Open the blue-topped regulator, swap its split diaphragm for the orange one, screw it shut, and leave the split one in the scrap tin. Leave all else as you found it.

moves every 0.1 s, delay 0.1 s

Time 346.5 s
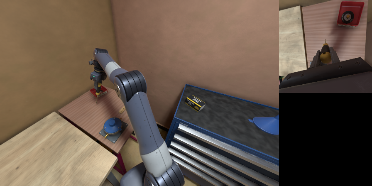C540 R423605389466594494521514597030e491552322

R476520535511475508500
R485522522507485505500
R493520509
R499509501501499501500
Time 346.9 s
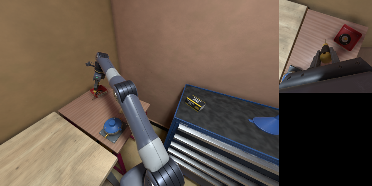C540 R412615404458590493486500599030e483572336

hold
hold
hold
R501499499
hold
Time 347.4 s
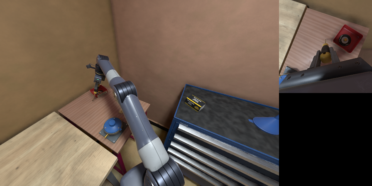C540 R412617404457590494485500599030e483572337

R505502500501501499508
R513508501503501496500
R521514502505501493500
R527520504507501490508
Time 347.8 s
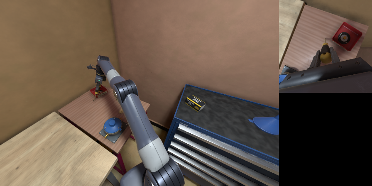C540 R415620405460592497486497599031e484570335

R529524504509502489500
R529527504510502488500
R527529503509502488500
R524531503509502488500
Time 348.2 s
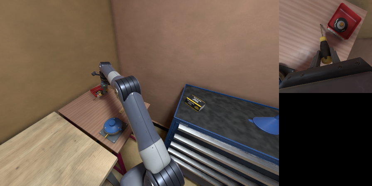C540 R427631407475596510487486598031e487562330

R521531503508501489500
R517528502507501492500
R512524501501500497500
R507516499494499505500
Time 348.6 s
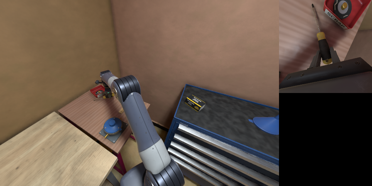C540 R435644408489597521486478596031e487560328

R504512499490499511500
R503508499490498512500
R502506499491498511500
R501504498493499508500
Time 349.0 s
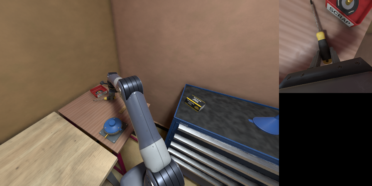C540 R436650408475597507486489598031e490563333

R501505499496499505500
R502508499
R502508499
hold
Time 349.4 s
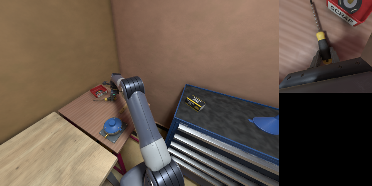C540 R437653408469595502486494599031e492565336

hold
R501499499
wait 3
R501499500500500500513
hold
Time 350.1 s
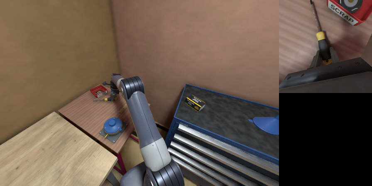C540 R437653408469595502486494599031e492565336

hold
hold
R500499499
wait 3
R501490500
R502478499
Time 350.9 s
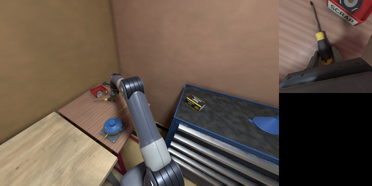C540 R436653408469595502486494599044e492565336

R504465494
R507458488
R513459479
R518462471
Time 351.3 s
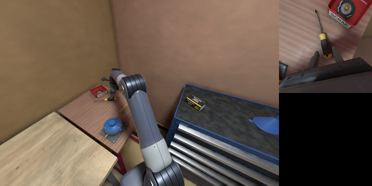C540 R438640406469595502486493599044e494559332

R520465467
R519471469
R516478475
R511485483
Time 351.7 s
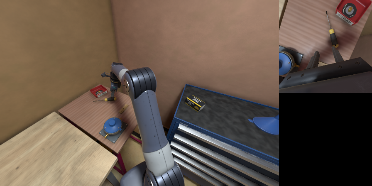C540 R445625393469595502486493599044e501546318

R506492491
hold
hold
hold
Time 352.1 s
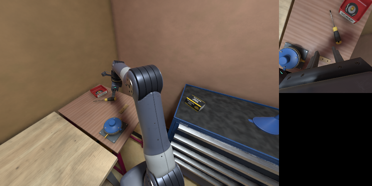C540 R448621389469595502486493599044e504542314

hold
hold
hold
hold
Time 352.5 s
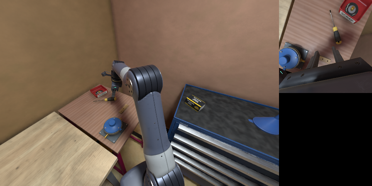C540 R448621389469595502486494599044e504542314

hold
hold
hold
hold
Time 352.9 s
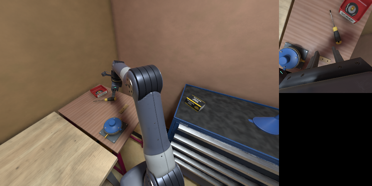C540 R448621389469595502486494599044e504542314

done
